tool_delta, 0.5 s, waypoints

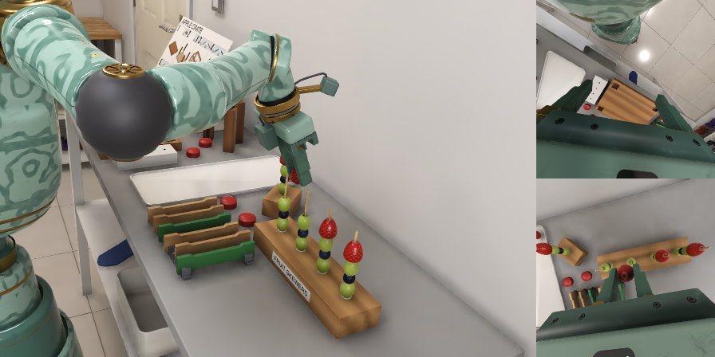R 81 358 774, 34 92 17, 47 -1 -88, 26. L -457 266 1142, 0 100 0, -74 0 67, 110. Base. Camera 548, 4 43 90, 100 -8 0

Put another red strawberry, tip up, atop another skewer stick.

R508510516500500500498 L500500500 B500500500
